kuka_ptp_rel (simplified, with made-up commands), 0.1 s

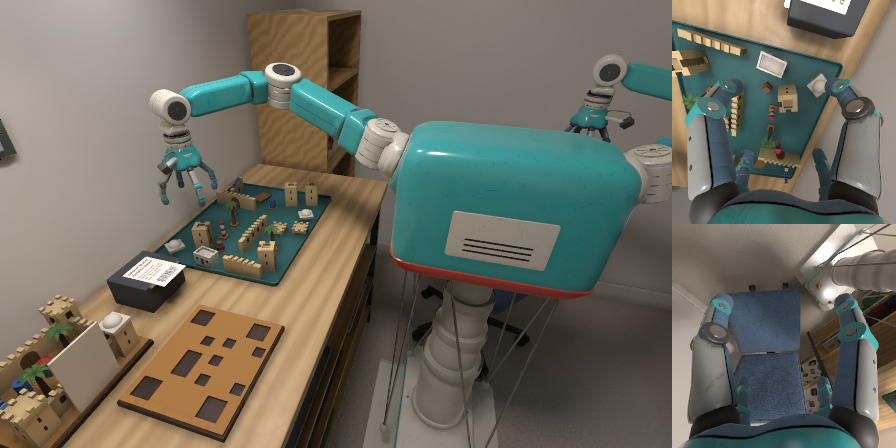R joints 94 75 -59 125 115 -99 -15, 344 -240 260, 0 0 -100, 0 100 0, 126, tips 0 -73 123, 72 0 123, 0 72 123, -72 0 123. L joints 97 83 98 87 73 87 -3, -74 726 196, 1 0 -100, -84 55 -1, 110, tips 0 62 123, 62 0 124, 0 -62 124, -62 0 124. Torso joints 371. Base. Camera -759 158 632, 81 22 -54, 27 -96 1

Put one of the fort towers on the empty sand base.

R: PTP_REL {A1 -0.03, A2 0.04, A3 0.00, A4 -0.01, A5 -0.01, A6 0.01, A7 -0.05}
L: PTP_REL {A1 -0.59, A2 -0.80, A3 1.21, A4 0.64, A5 0.85, A6 -0.88, A7 8.52}
L: GRIP(95.8)
L: SET_index({index_x -4.5, index_y 0.0, index_z 0.8})
L: SET_middle({middle_x 0.0, middle_y 4.5, middle_z 0.8})
L: SET_ring({ring_x 4.5, ring_y 0.0, ring_z 0.8})
